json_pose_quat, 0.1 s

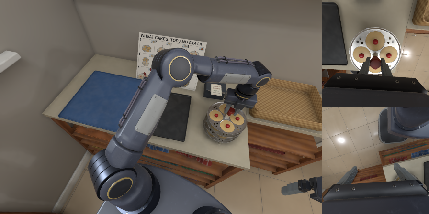R 243 -315 266, 0 0 -100, 0 100 0, 110. L 525 -80 175, 0 0 -100, 18 -98 0, 30. Base. Head 27 54. Camera 37 32 739, 52 27 -81, 45 -89 0
{"right": {"position": [0.243, -0.315, 0.266], "rotation": [0.001, 0.000, -1.000, -0.001], "gripper": 0.110}, "left": {"position": [0.525, -0.080, 0.175], "rotation": [0.000, -0.996, -0.092, -0.001], "gripper": 0.030}, "base": [0.000, 0.000, 0.000], "head": [0.471, 0.942]}

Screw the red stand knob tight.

{"right": {"rotation": [0.001, 0.000, -1.000, 0.000]}, "left": {"position": [0.525, -0.080, 0.173], "rotation": [0.000, -0.984, 0.178, 0.000], "gripper": 0.022}}
